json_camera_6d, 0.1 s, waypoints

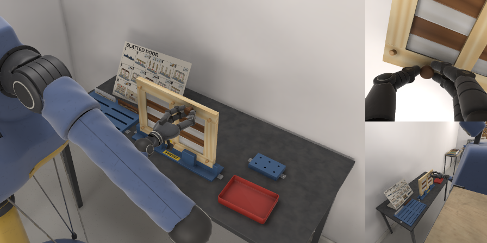R 18 -34 1653, 61 -50 61, -76 -17 62, 23, tips 0 -24 176, 15 19 178, -15 24 178. Base. Camera 1331, 0 -77 -64
{"arm": {"position": [0.018, -0.034, 1.653], "rotation": [0.208, 0.848, 0.487, -0.764, -0.170, 0.622], "gripper": 0.023, "thumb": [0.000, -0.024, 0.176], "index": [0.015, 0.019, 0.178], "middle": [-0.015, 0.024, 0.178]}, "base": [0.000, 0.000, 0.000]}

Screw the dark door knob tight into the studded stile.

{"arm": {"position": [0.018, -0.033, 1.654], "rotation": [-0.140, 0.699, 0.701, -0.776, -0.517, 0.361], "gripper": 0.009, "thumb": [0.000, -0.012, 0.172], "index": [0.015, 0.013, 0.176], "middle": [-0.015, 0.014, 0.175]}, "base": [0.000, 0.000, 0.000]}
